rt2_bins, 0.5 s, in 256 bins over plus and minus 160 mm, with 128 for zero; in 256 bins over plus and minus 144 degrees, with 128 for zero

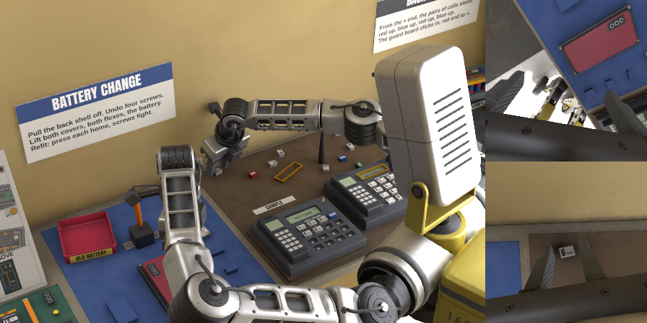R 680 -113 22, 37 -6 -93, -17 -99 0, 34. L 410 280 186, 0 0 -100, 45 -89 0, 110. Base. Camera -405 1052 1235, 52 -61 -60, -77 -64 -1

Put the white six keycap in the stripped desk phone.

0 128 128 127 128 128 128 255 128 128 128 128 128 128 0 128 128 128
